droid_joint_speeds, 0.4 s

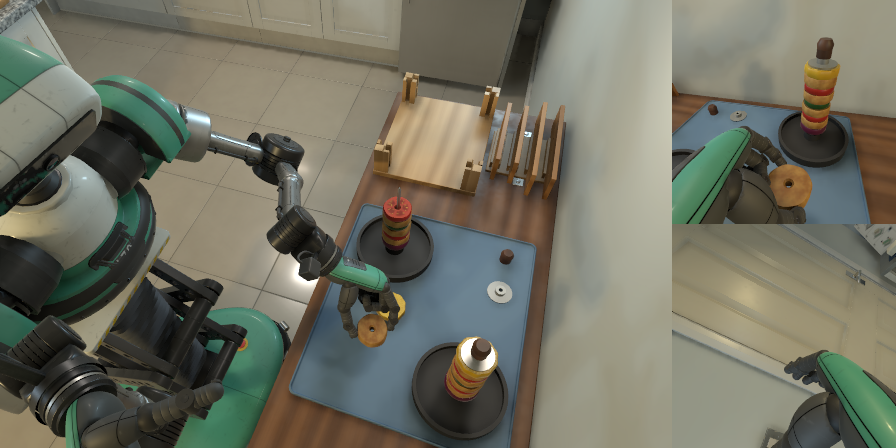R joints 51 -2 -1 139 -20 -88 100, 505 -249 460, 93 32 17, 34 -93 -11, 96, tips 15 -12 123, 21 106 124, 4 106 125, -13 107 122, -28 104 102. L joints 51 31 -45 118 20 -87 95, 554 49 102, 28 -49 -82, -87 -49 0, 31, tips 15 -14 124, 15 -77 125, 6 -44 66, -10 -41 59, -21 -40 53. Torso joints 230. Base. Camera 641 -253 855, -24 53 -82, 94 34 -6

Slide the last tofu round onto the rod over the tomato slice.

[0.00, 0.00, 0.00, 0.00, 0.00, 0.00, 0.00, 0.00, 0.000, 0.000, 0.000, 0.000, 0.000, 0.000, 0.000, 0.000, 0.000, 0.000, 0.000, 0.000, 0.000, 0.000, 0.000, 0.15, 0.35, 0.50, 0.19, 0.60, -0.21, -0.25, 0.83, 0.000, 0.000, 0.000, 0.000, 0.000, 0.000, 0.000, -0.003, -0.001, 0.000, -0.003, -0.002, -0.001, -0.002, -0.002, 0.000, 0.000, 0.000, 0.000]
